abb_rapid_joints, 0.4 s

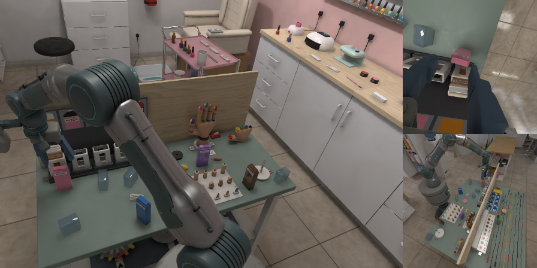R joints -8 42 81 -3 54 38, 679 78 155, 6 -4 -100, 48 88 0, 63. Torso joints 157. Base. Camera -98 290 878, 46 -62 -63, -74 -67 12
MoveAbsJ [-7.8,42.1,81.1,-3.0,53.7,37.9], vmax, fine, tool0;
g_MoveTo 63.2;
Set_torso [156.8];
Set_base [0.0,0.0,0.0];

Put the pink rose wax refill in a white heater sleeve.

MoveAbsJ [-7.8,42.4,81.3,-2.7,53.0,37.7], vmax, fine, tool0;
Set_base [0.1,0.1,0.0];
